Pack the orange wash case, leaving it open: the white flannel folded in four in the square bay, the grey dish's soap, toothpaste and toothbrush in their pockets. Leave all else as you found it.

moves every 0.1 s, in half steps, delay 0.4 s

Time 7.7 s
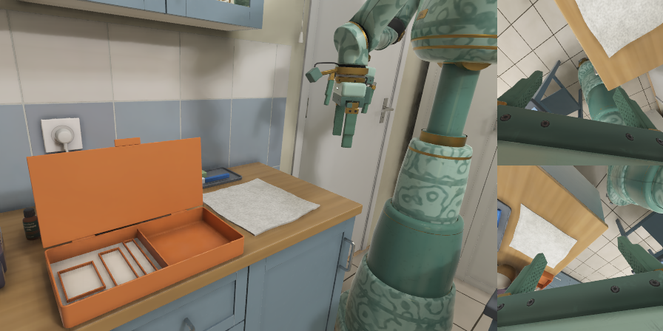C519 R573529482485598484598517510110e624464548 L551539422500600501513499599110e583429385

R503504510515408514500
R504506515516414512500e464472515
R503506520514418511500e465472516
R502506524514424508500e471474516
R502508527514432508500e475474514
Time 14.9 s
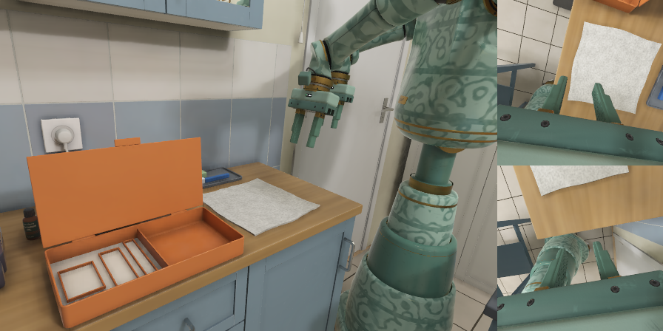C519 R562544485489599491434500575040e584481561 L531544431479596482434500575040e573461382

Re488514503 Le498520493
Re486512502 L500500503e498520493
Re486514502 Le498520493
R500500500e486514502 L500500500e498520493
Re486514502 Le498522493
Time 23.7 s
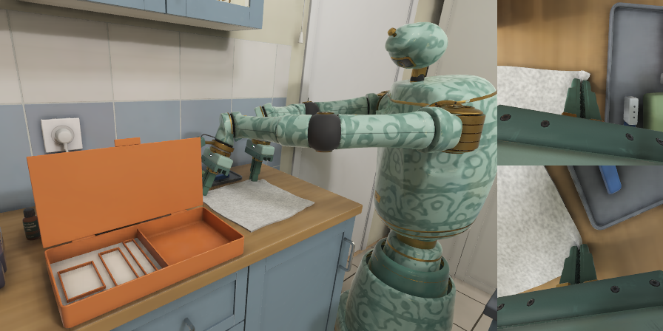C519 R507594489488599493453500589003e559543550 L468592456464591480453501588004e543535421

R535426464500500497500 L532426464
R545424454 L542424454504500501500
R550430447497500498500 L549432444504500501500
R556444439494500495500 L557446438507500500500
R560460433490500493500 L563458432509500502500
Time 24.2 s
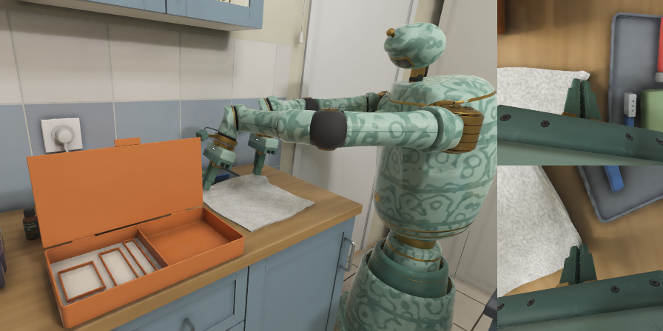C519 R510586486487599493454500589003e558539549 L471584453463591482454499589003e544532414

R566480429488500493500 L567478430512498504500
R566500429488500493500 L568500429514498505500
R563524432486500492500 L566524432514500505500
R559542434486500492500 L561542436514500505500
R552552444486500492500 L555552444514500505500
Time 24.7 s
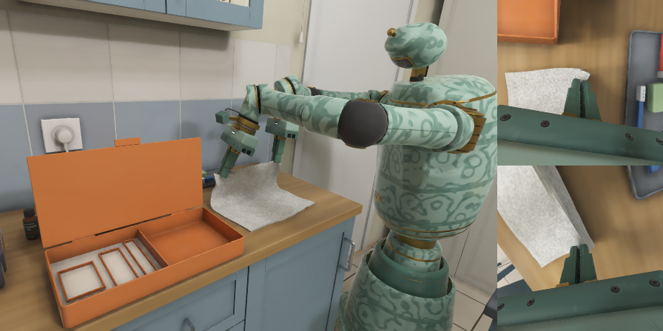C519 R524571470491599488454507588003e558529543 L485569437460591488455492589003e551524390

R545558454488500493500 L549558452512500504500
R535556464491500496500 L538556463509500504500
R527552470492500497500 L529552472508500503500
R518544479494500498500 L521544478
R514536485496500499500 L516536485503500502500
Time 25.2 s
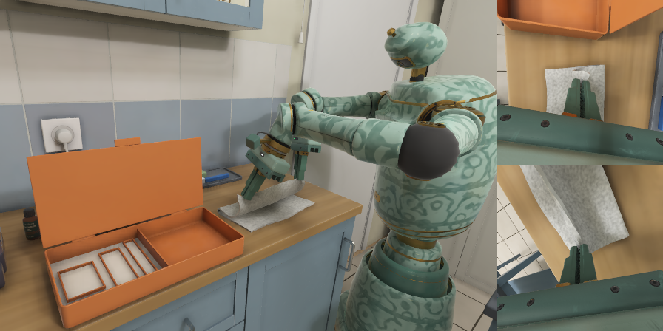C519 R540580453497597477455520587003e559536536 L500579420455589499455479587003e570530366

R508520493 L509520494
L504506498
hold
hold
R502500501498500499527 L500500500500500500527
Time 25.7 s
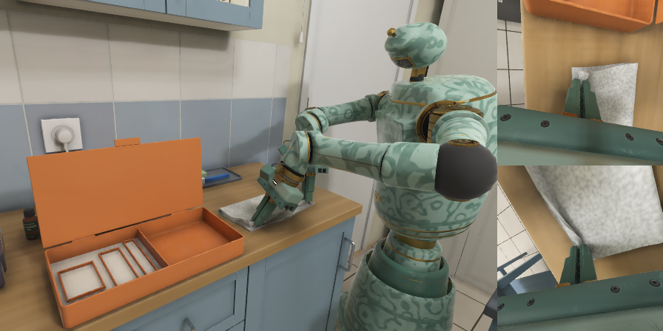C519 R545592446500596472455525586003e561546533 L506591413453588503456474586003e581534358

hold
R500500500500500500500
R500502500
R502498501 L503496500
R501478506 L507478500
R500454510 L514454498
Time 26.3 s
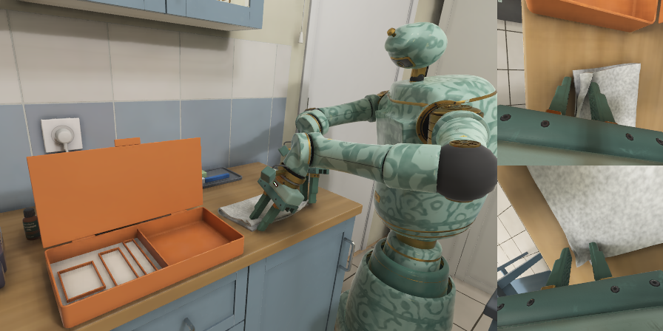C519 R545592446500596471455526586030e561547533 L506591413453588503456473586030e581535358

R500430513502498501500 L518430486500506497500
R501416516504496501500 L517416468496514495500
R501418518507494500500 L514416445493524492500
R501428518510492500500 L512426431491530488500
R500442520513492500500 L522438431490534487500
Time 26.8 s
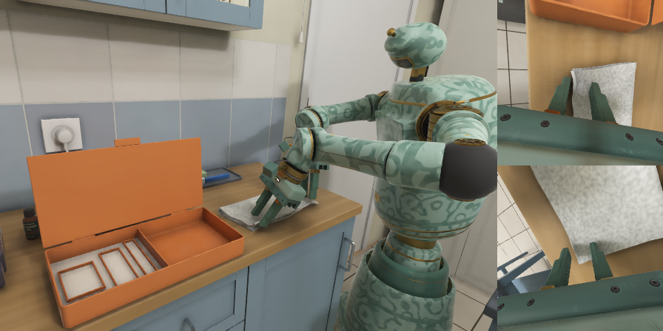C519 R545588447500596471455526586030e560544534 L507587413453588503456473586030e582533357

R499454522513492500500 L534450435490536487500
R501468526512492501500 L546464445490534487500
R501478526512490501500 L558474453488534489500
R501484526512490501500 L564482461487536488500
R501486526512492501500 L569484464488536486500
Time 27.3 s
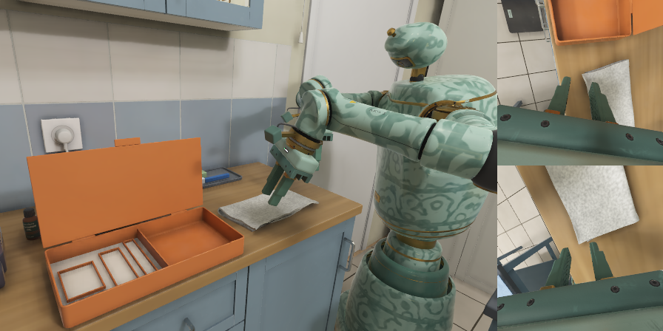C519 R545568452500598478450519585030e559528534 L512567399461592506474482595030e592528352

R499488524512492501500 L572488474488534486500
R500492523512490501500 L572490487490534487500
R502496521513490502500 L574494501490534487500
R500500520512492501500 L574498511490534487500e529508494
R501500516510494500500 L565500516491528488500e521508496
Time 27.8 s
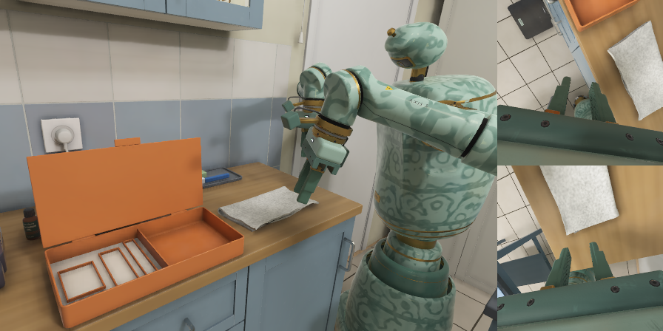C519 R545562459501599488443510582030e559521535 L527560386473596507504494600030e604528349

R499502512507496500500 L549502514494520491500e511506498
L527500508496512495500
hold
L502500501
hold
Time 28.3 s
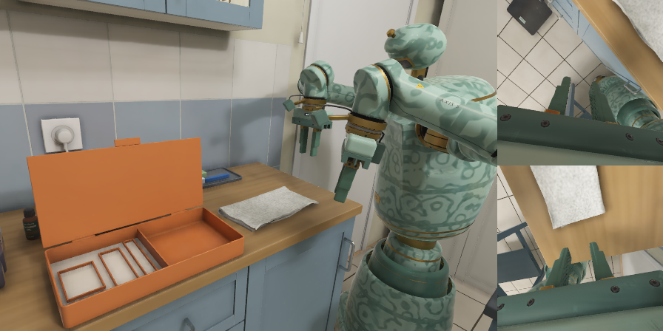C519 R545561464500600499437501578030e559518535 L545559386484599503533502594030e613529347

B500500499
B500501492
B500502478
B499503463
B499504450
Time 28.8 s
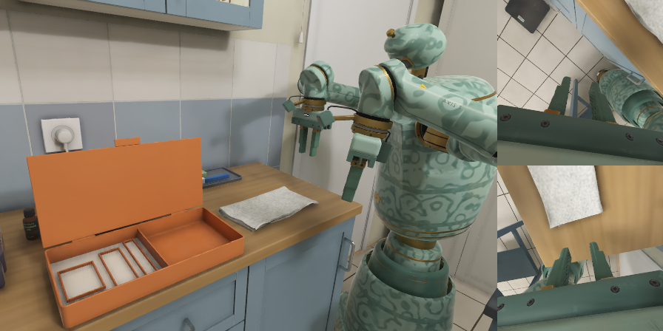C519 R545562465500600500436500577030e559518535 L549559387486599503538503593030e614529347

B499505439
B498506432
B498506428
B499506427
B499505431
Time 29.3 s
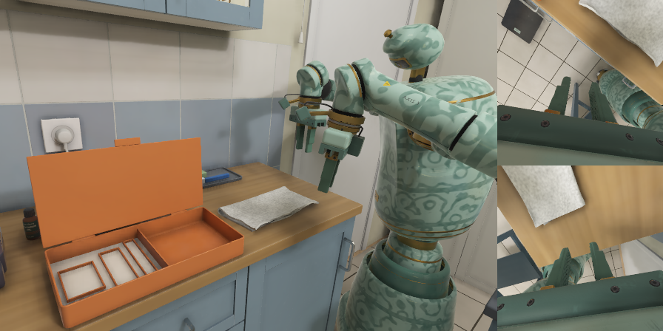C519 R544562477500600500447500584030e565518543 L538559399487599504549503587030e600529351

B499505439
B499504449
B499503462
B499502478
hold
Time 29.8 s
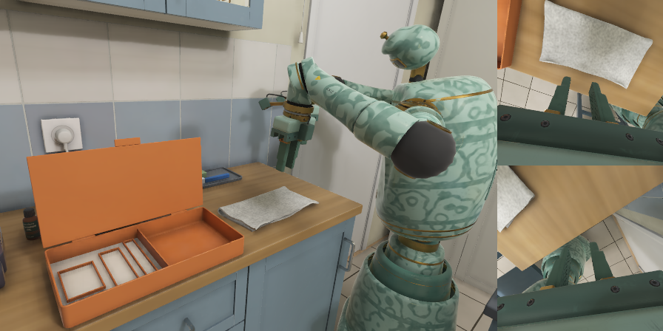C519 R546562502500600500470500595030e584518561 L521559429488599507570503572030e569529366

hold
hold
hold
hold
R500508500e499508502 L500506500e501500498
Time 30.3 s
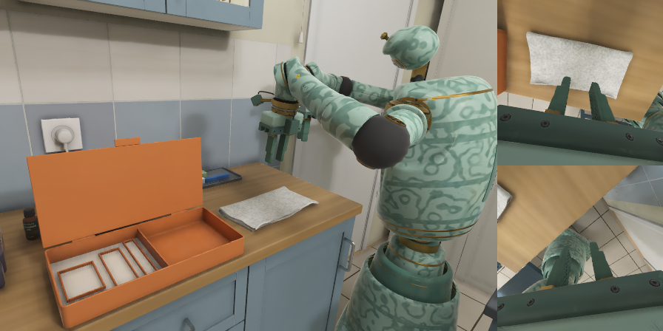C519 R549562511500600500479500598030e594518567 L517559441489599509576503565030e556529375

R500522500e494522505 L500522500e503504500
R499540502498500499500e488536509 L498538499498500499500e507506498
R499552502e486546512 L497550500e510506497
R499546502e487542510 L499544502e511504498
R503534500e488532509 L503534500e510504500
R503528500e488528509 L501528498e512500501
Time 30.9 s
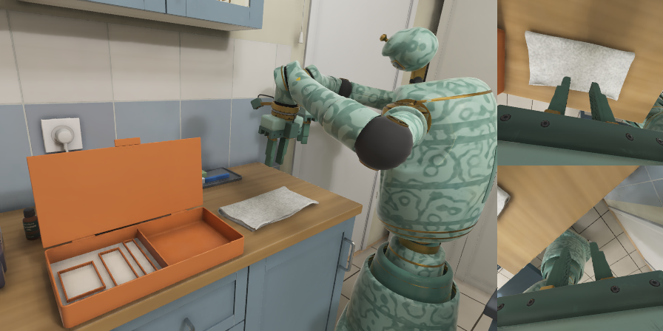C519 R549565511500600500479500598030e594520567 L517563440489599509576503565030e556529375

R500532500e487532508 L501532498e515494504
R500536500e487534508 L502534501e521484506
R503534500e486532509 L503534500e527470510
R504530498e486528509 L503528500500500503500e534458518
R504518498e488516506 L501516498e539446524
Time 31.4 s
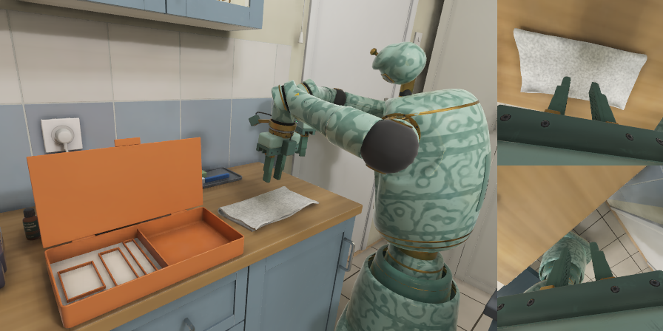C519 R548576511500600500479500598030e590530570 L516574441490599508576502565030e559531374

R503504500502500501500 L501502498e529450522
R503496500 Le513472510
hold
hold
R500502500
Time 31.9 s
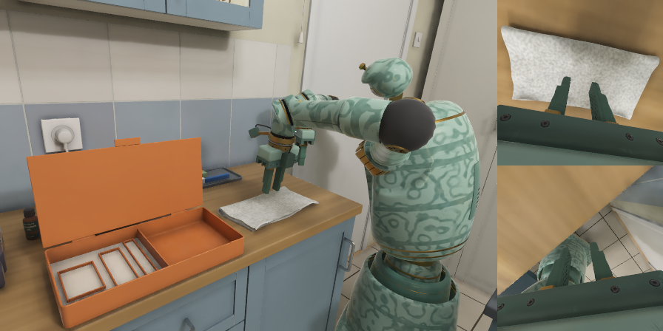C519 R549584511500600500479500598030e587538572 L516581441489599508576503565030e566522378

L503506500498500499514
L501518498495498494500
L499530502491498488500
L496538502490498487500
L497536500491496488500
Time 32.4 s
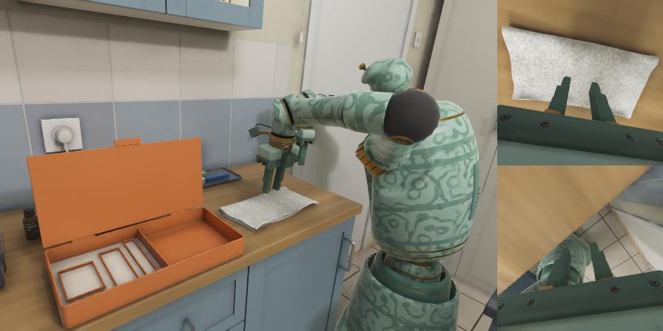C519 R549583511500600500479500598030e587537572 L517581440489599508576503565030e568518380

L500528500493498492500
L500522500
L500518500498500499500
L503512500
hold
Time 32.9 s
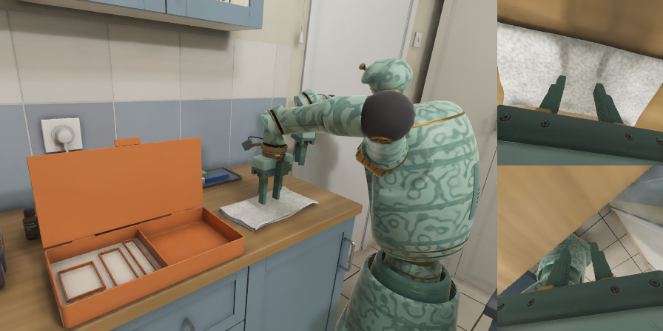C519 R549583511500600500479500598030e587537572 L516590441499600501575500567044e559519383

hold
L500502500500500500490
L500502500500500500490
L501502498500500500490
L501500498500500500490
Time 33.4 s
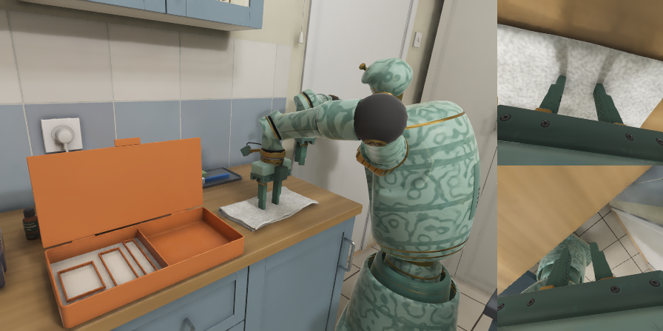C519 R549583511500600500479500598030e587537572 L516593441500600500575500567044e557521383

L500502500500500500490
L500502500500500500490
L500502500500500500490
L501502498500500500493
L503502500500500500493
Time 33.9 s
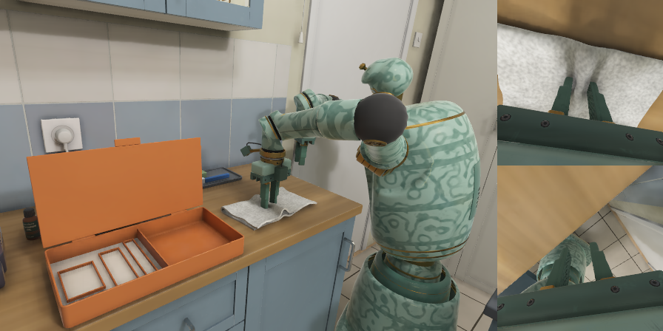C519 R549584511500600500479500598030e587537572 L516593441500600500575500567024e557521383

L503502500500500500495
hold
hold
L500478500502500507500
L500452500505500514500
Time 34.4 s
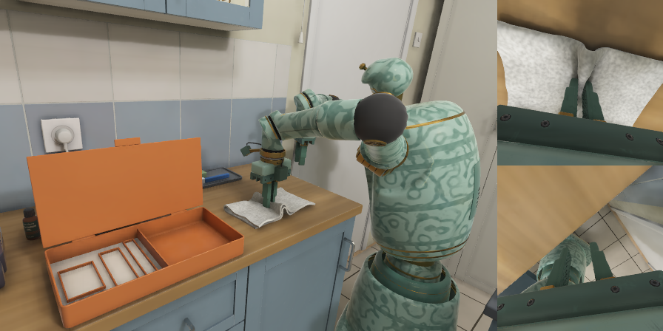C519 R549584511500600500479500598030e587537572 L516593441500600500575500567008e557521383

L496424492502502521500
L488406483494502525500
L474398468486500525500e548460506
L462404454483500522500
L448430436484502518500
L438458423486504515500
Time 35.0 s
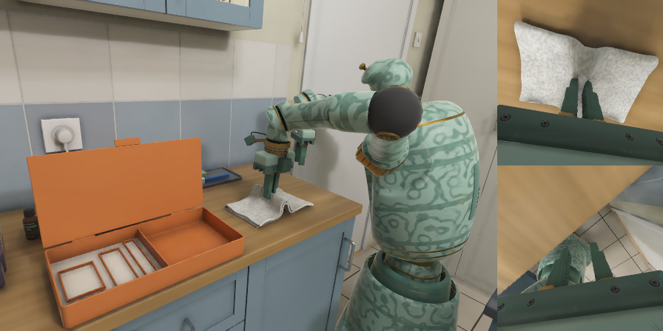C519 R549583511500600500479500598030e587537572 L515584440491600501575506566008e564516382

L431482416490504510500e496532482
L429498412492504507500
L427508410495504506500
L428512413495502506500
L427520420496502502500
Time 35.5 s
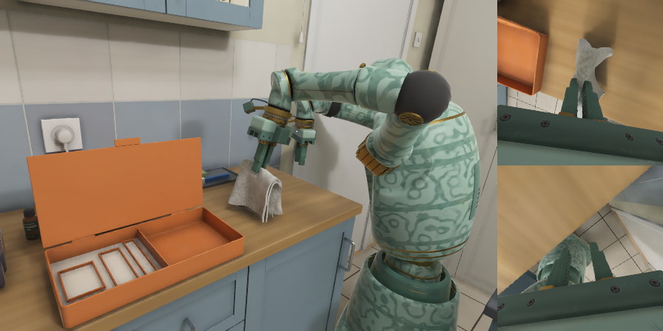C519 R549583511500600500479500598030e587537572 L504563427473596491573527563008e572511383

L428526429e455546494
L429534434501502498500
L431538438502500497500
L434540445502500497500
L439540452502500497500
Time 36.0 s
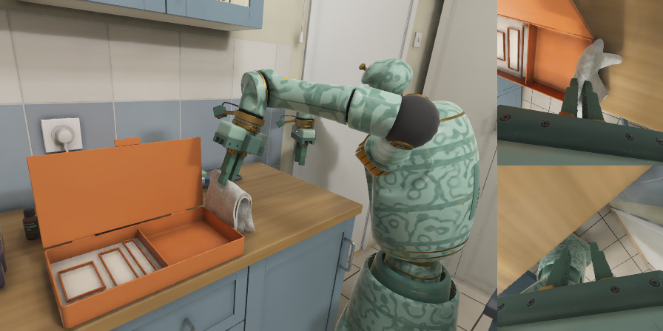C519 R549583511500600500479500598030e587537572 L485565404470595489574531560008e566521379

L447538458504500495500
L453540462504500495500
L464544471502500497500
L476544479501500496500
L487540488
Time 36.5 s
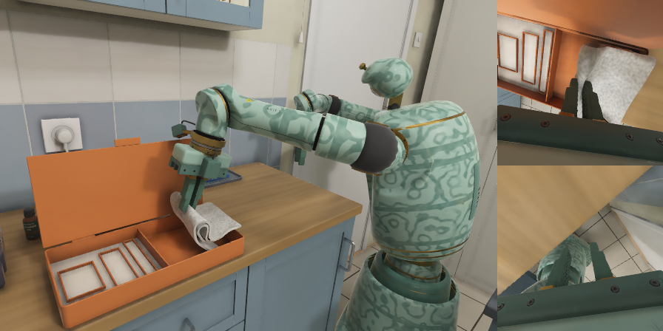C519 R549584511500600500479500598030e587537572 L467574389474596493575525561008e552534380

L492536494
L497520498
hold
hold
hold
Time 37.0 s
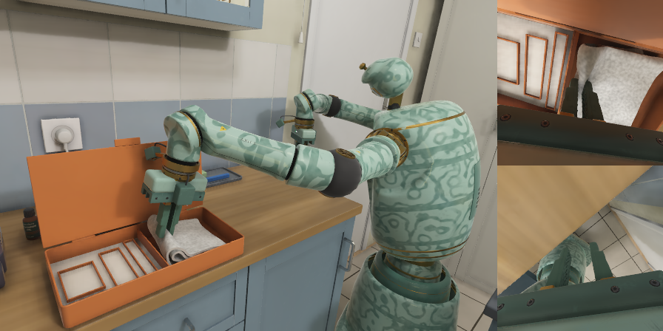C519 R549584511500600500479500598030e587537572 L459586382478597496576520562008e542548385

hold
hold
L503498500
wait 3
L502500501500500500518
hold
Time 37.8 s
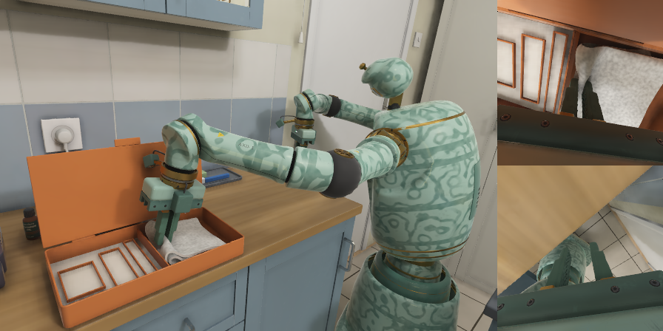C519 R549584511500600500479500598030e587537572 L458588382478597495576520562008e542548385

hold
hold
hold
hold
L503486500
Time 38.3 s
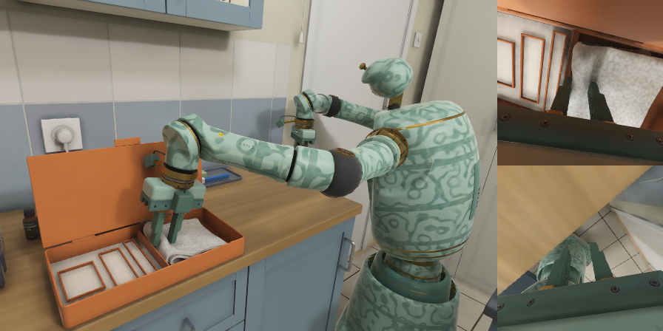C519 R549584511500600500479500598030e587537572 L458588382478597495576520562026e542547385

L504464501
L514442508500506500500
L526428515498514499500e505492496
L545428526495526496500e533460482
L567448540492542494500e560430470
L587464550490552493500
L592472557490558490500
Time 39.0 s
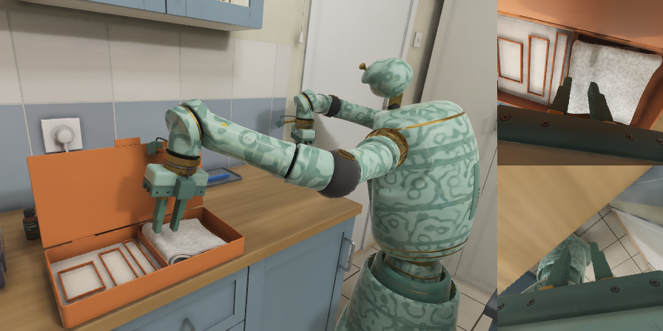C519 R549584511500600500479500598030e587537572 L460580383478597496578520559026e542548385

L586474559492560491500
L575478564492560494500
L560484570493560500500
L542490577492560507500e516512489
L526496582494560511500e502526491
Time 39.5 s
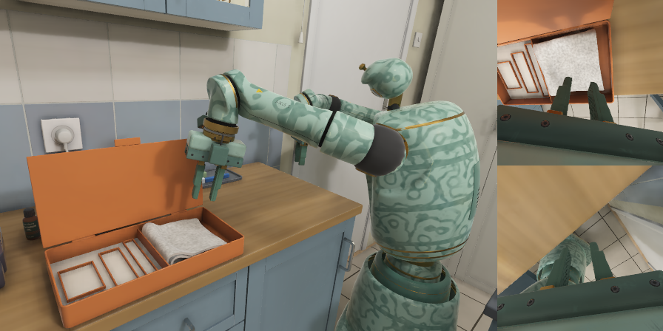C519 R549584511500600500479500598030e587537572 L479567395479598495596521520026e556534379

L511502586496558515500
L503504590498558519500
L500504590499558522500
L501502588499558522500
L500502590499558522500
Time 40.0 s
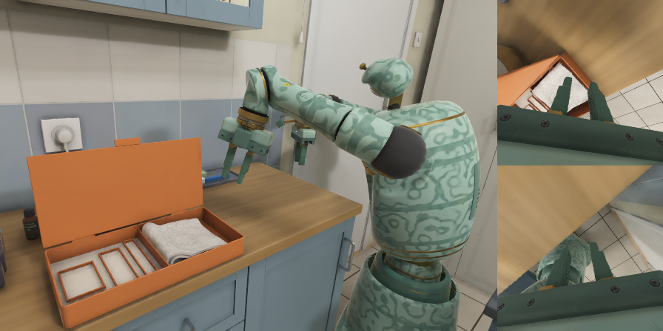C519 R549584511500600500479500598030e587537572 L491563414471596500590527466026e563533375

L500504590497558520500
L501502588497556520500
L498504586498556523500
L490508583495556526500
L480514577494554528500
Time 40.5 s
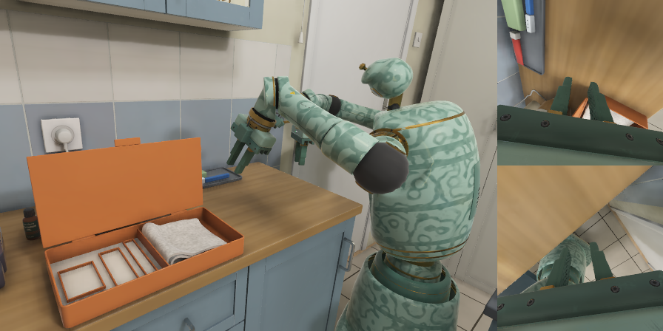C519 R549584511500600500479500598030e587537572 L491564438457589516553540425026e558541376

L466520569492552531500
L454526561489550534500
L446532555488548536500
L440534550487546538500
L438534549487544540500
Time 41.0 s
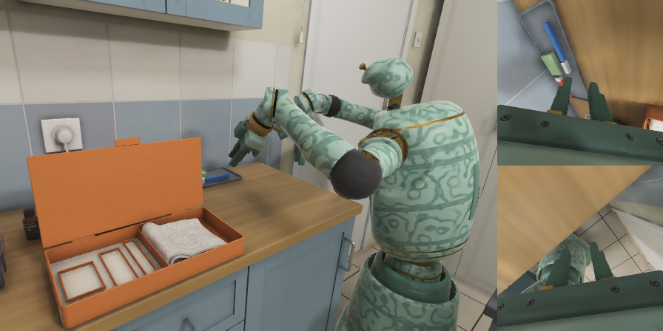C519 R549584511500600500479500598030e587537572 L488567460450579535501541409026e549546380

L438534549488544539500
L441534546487544538500
L448530539489538534500
L460522530492528527500
L474516518495518516500
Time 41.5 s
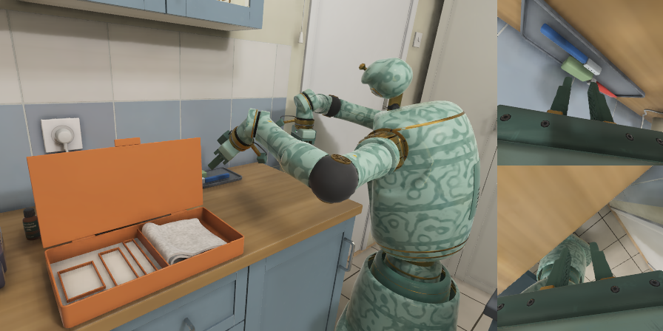C519 R549584511500600500479500598030e587537572 L473575475444567549451521415026e541551385

L487508508
L497502500500502503500
hold
hold
L501498498500498500540
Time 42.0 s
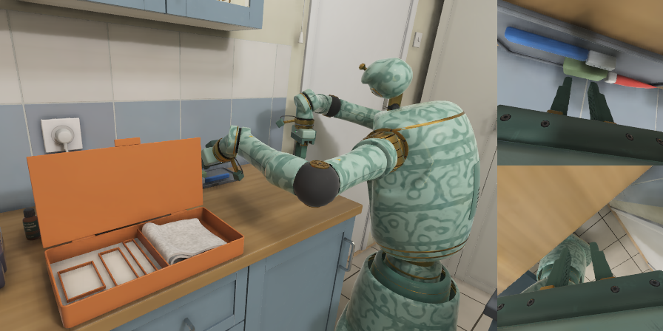C519 R549584511500600500479500598030e587537572 L462582484444558559427500431026e535556391

L501498498500498500540
L501498498500500500540
L500498500500500500525
hold
hold
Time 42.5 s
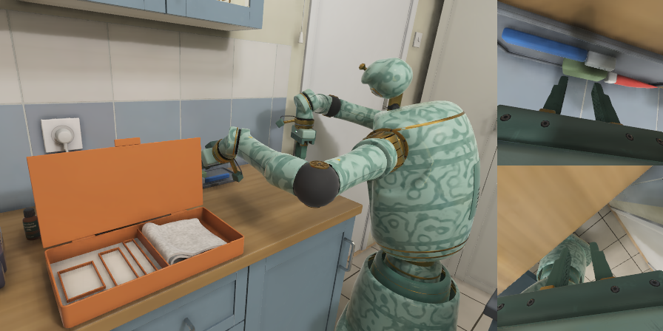C519 R549584511500600500479500598030e587537572 L462582484444557559427500431053e535556391

L497502500
L489510504
L483520510500502500500
L483526512
L489524512
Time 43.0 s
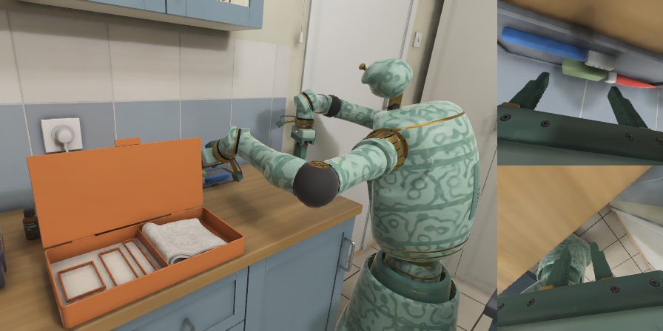C519 R549584511500600500479500598030e587537572 L462582484444557559428500431092e535556391

L493520510
L496514505
L499506502
hold
hold
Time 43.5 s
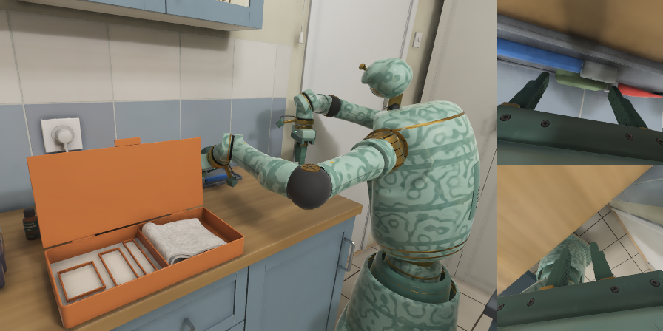C519 R549584511500600500479500598030e587537572 L458587487444558560427500432092e532559394

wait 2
L500498500500500500460
L501498498500500500460
L501498498500500500460
L503498500500500500490
L502498501500500500490
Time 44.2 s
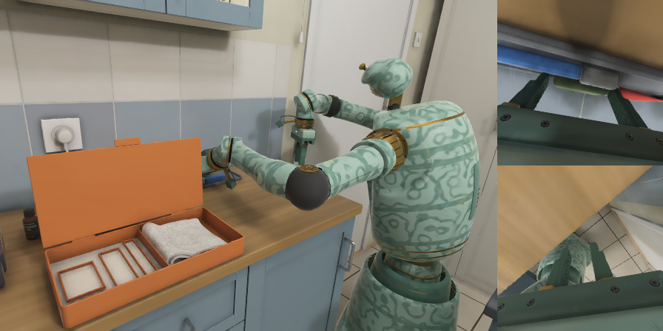C519 R549584511500600500479500598030e587537572 L457589487444557560427500432092e531560395

L502498501500500500490
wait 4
L508476493
L515454484501498498500
L528442459500490490500
L542444434499480482500
L552450417499474474500
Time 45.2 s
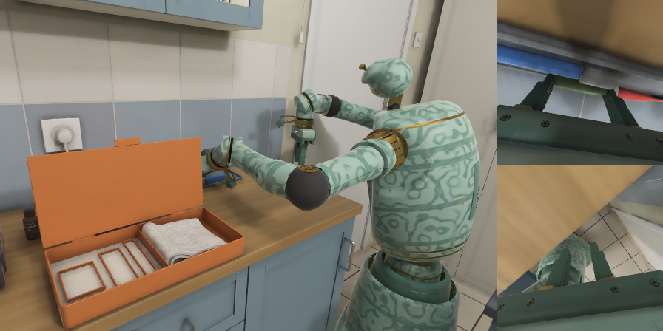C519 R549584511500600500479500598030e587537572 L457589487444558560427500432074e531560395

L557456410499470472500
L558460406497468470500
L558464403497468470500e560472460
L556470399496468475500e562478464
L549476394496468479500e568476466
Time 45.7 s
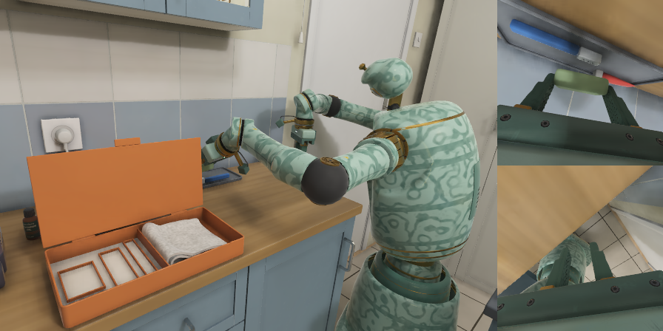C519 R549584511500600500479500598030e587537572 L466576474444564553437508423074e539552387

L543484390494470485500e578474466
L538490386492472491500e582476471
L535494384489472494500e584478475
L533496382488472496500e582480481
L532498381490472497500e577482488
